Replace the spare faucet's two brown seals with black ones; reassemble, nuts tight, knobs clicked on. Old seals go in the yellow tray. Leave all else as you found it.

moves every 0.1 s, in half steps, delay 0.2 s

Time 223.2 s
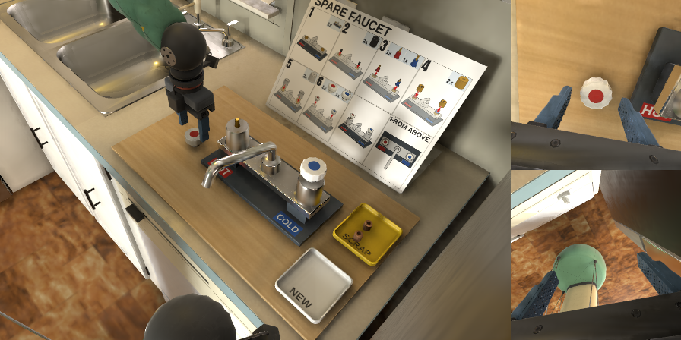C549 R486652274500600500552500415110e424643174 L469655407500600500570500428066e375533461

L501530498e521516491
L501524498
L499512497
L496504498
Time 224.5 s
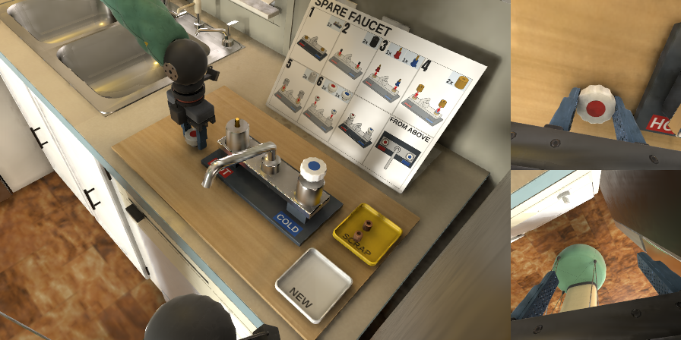C549 R486652274500600500552500415110e424642174 L469662407500600500570500428044e377536459

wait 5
L498488499
L498476499
L499452497
L500428496
L509414493
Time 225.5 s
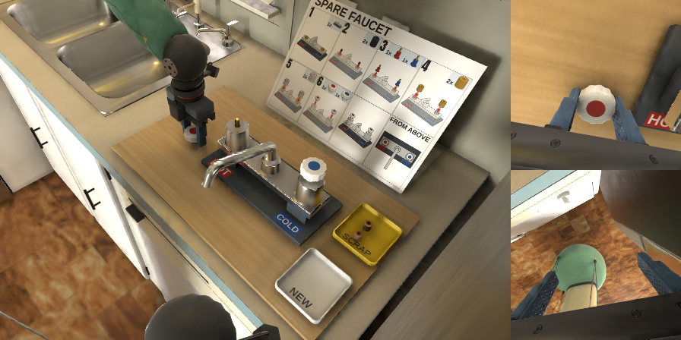C549 R487652274500600500552500415110e424642174 L468659407500600500570500428044e377535460

L523406486e512458498
Re510502508 L548408472e541458489
L570410461e567462478
L581420455
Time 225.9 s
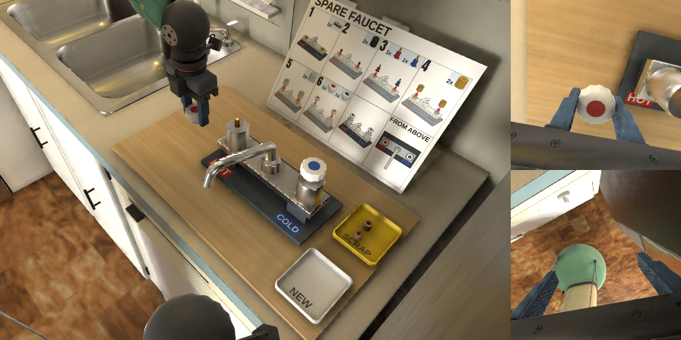C549 R486652274500600500552500415110e424642174 L472640405500600500570500428044e375527461

L583430456
L565456462
L543480474
L521502487
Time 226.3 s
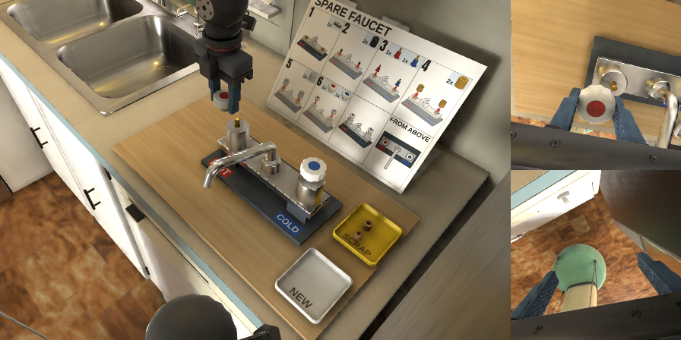C549 R487652274500600500552500415110e424642174 L490625396500600500570500428044e388519456

L505520498
L497530501
L496530500
L498522499
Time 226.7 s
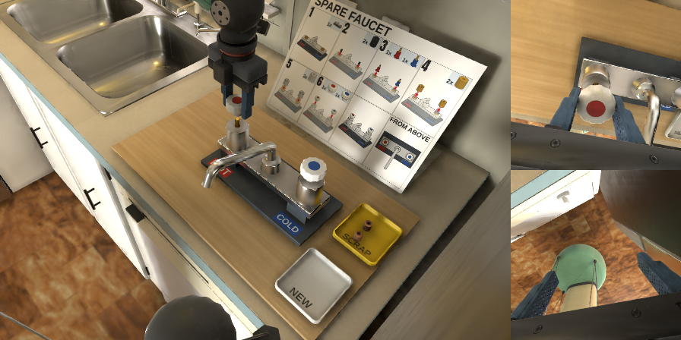C549 R487652274500600500552500415110e424642174 L494627394500600500570500428044e394520453

L498510499
L498502499
Le509500495
Re507502509
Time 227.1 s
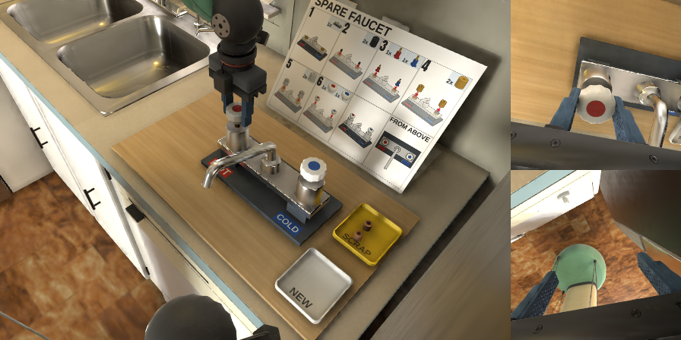C549 R487652274500600500552500415110e424642174 L494631394500600500570500428044e395523453

hold
hold
hold
hold
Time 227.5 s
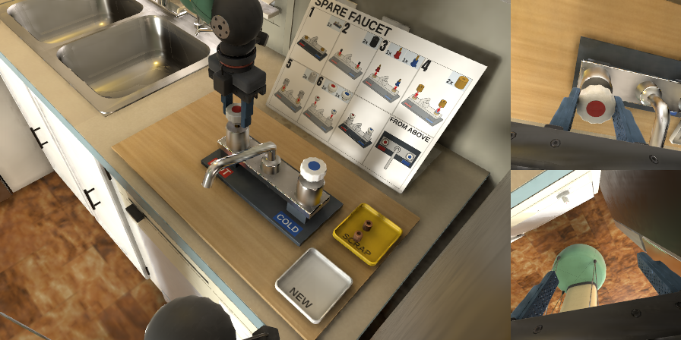C549 R486652274500600500552500415110e424642174 L494631394500600500570500428044e395523453

hold
L496498500
hold
hold
hold
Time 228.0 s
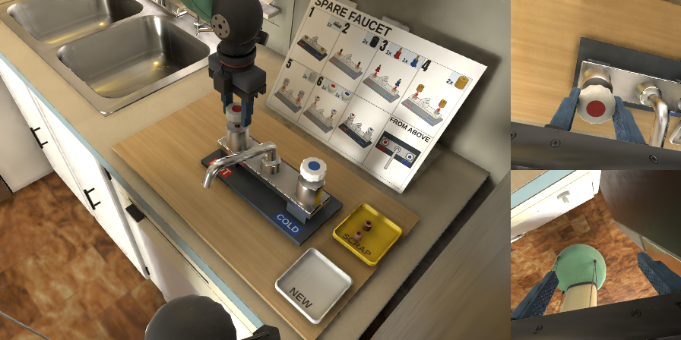C549 R487652274500600500552500415110e424642174 L494631394500600500570500428044e395523453

L499504497
L499512497
L498516499
L498514499
L498518499
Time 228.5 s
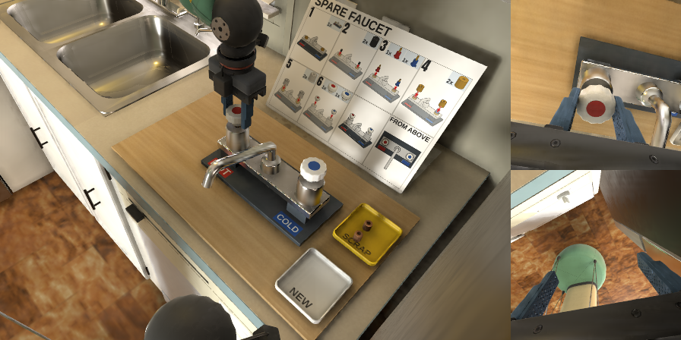C549 R487652274500600500552500415110e424642174 L494633394500600500570500428044e396524453

L498522499
L498522499
hold
hold
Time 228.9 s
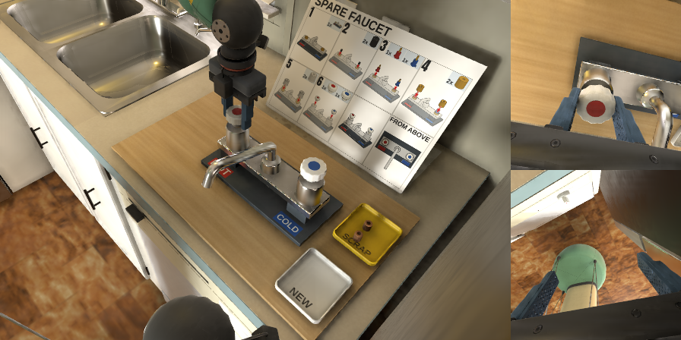C549 R486652274500600500552500415110e424642174 L494633394500600501570501428044e396524452

L496510498
L496500498498500499522
L496498498
hold
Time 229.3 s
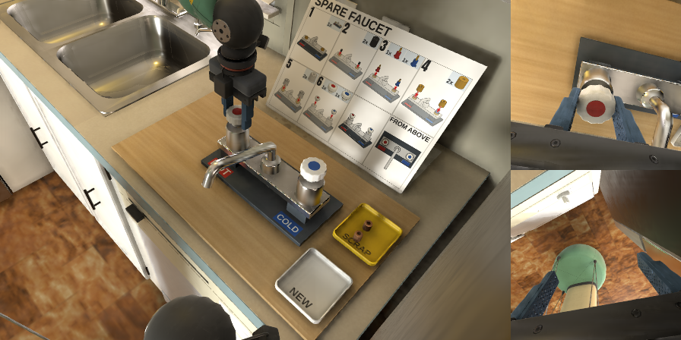C549 R487652274500600500552500415110e424642174 L494633394500600500570501428044e396525452

hold
L494492498
L496488498
L498480499e505490498
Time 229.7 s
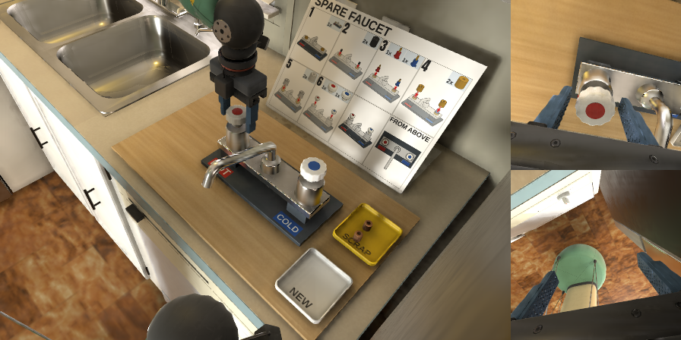C549 R487652274500600500552500415110e424642174 L494633394500600500570500428066e395524453

L493458497e499476502
L483434495
L459420490
L433414484500500500540
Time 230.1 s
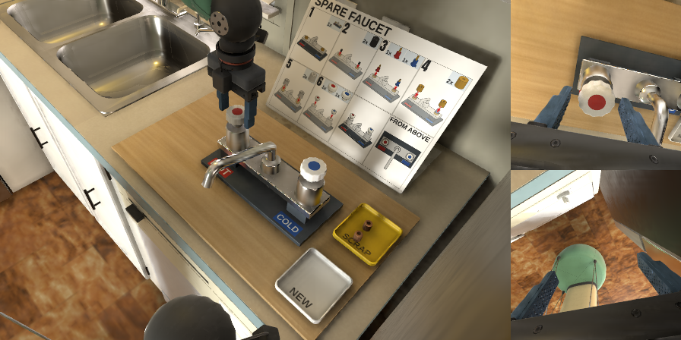C549 R487652274500600500552500415110e424642174 L494629394500600500570500429066e395521453

L416420479500500500540
L407434475500500500540e442466520
L405460474499500502521e445478519
L407480473e448492518
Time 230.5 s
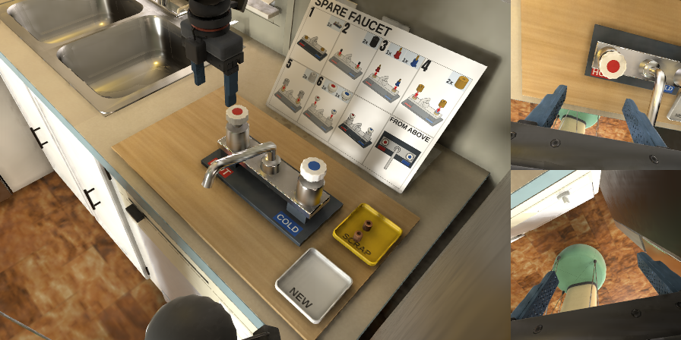C549 R487652274500600500552500415110e424642174 L481612391501600500570500428089e383512458

L418494478e455500514
L430498480
L452498485
L476498490
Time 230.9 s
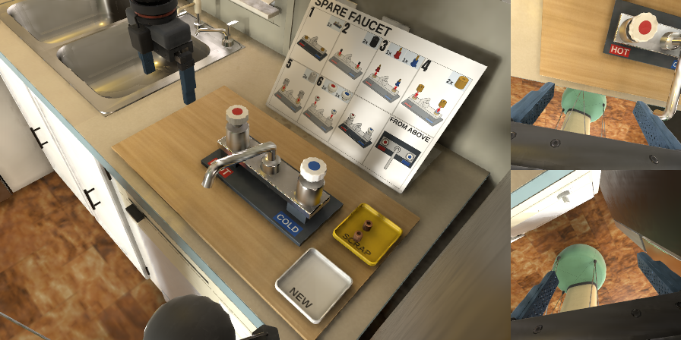C549 R486652274500600500552500415110e424643174 L462606386501600500570500428110e371509462

L489498495
hold
hold
L499498497
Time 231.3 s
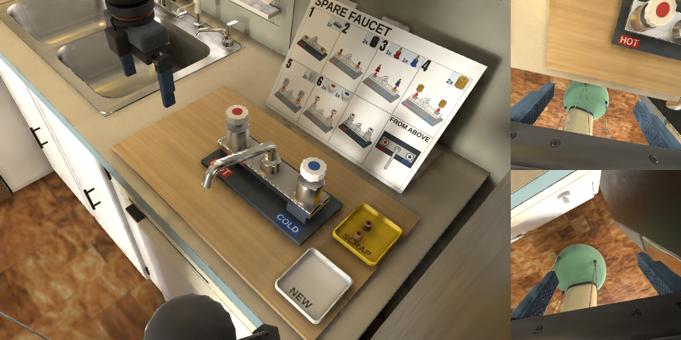C549 R486652274500600500552500415110e424642174 L455606384500600500570500428110e367509463

hold
hold
hold
L500498496
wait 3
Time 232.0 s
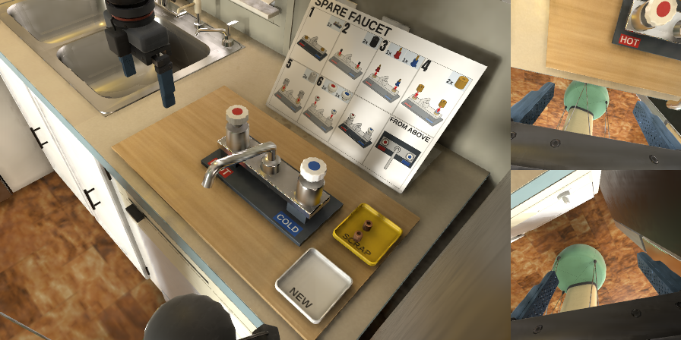C549 R486652274500600500552500415110e424642174 L455606384500600500570500428110e367509463

hold
hold
hold
hold
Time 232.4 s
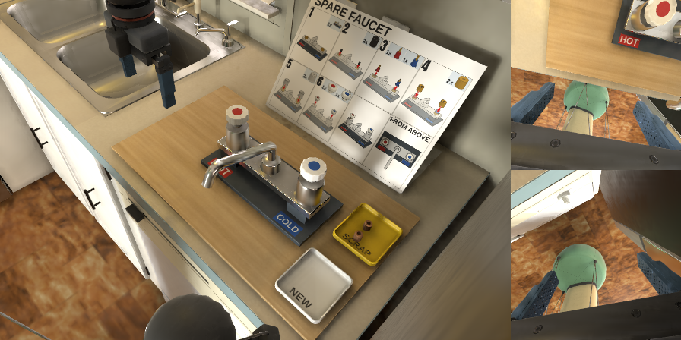C549 R486652274500600500552500415110e424642174 L455606384500600500570500428110e367509463

hold
hold
hold
hold
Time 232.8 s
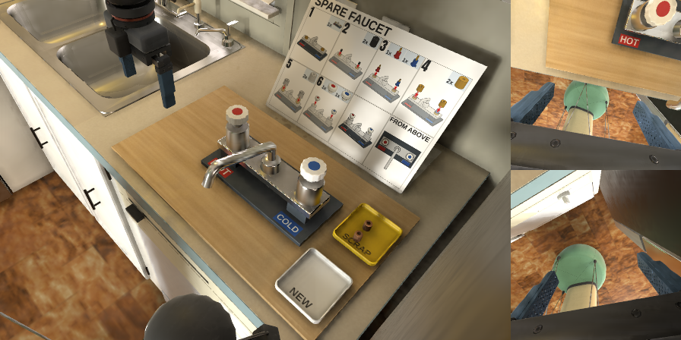C549 R486652274500600500552500415110e424642174 L455606384500600500570500428110e367509463

done
